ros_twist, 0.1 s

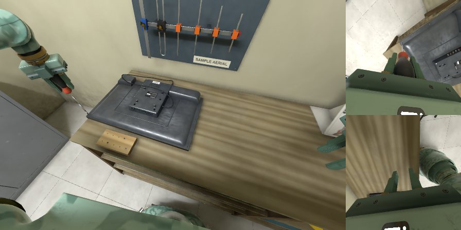R 355 -328 968, -1 1 -100, -100 0 1, 30. L 488 524 922, 4 0 -100, 59 -81 2, 35. Base. Head 11 53. Camera 183 15 1263, 59 12 -80, 20 -98 0

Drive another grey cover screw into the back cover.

right_twist: {linear: {x: 0.000, y: 0.000, z: 0.000}, angular: {x: 0.00, y: 0.00, z: 0.00}}
right_gripper: {position: 0.030}
left_twist: {linear: {x: -0.003, y: 0.007, z: -0.001}, angular: {x: 0.05, y: -0.02, z: 2.13}}
left_gripper: {position: 0.000}
cmd_vel: {linear: {x: 0.000, y: 0.000}, angular: {z: 0.00}}
head: {pan: 0.00, tilt: 0.00}
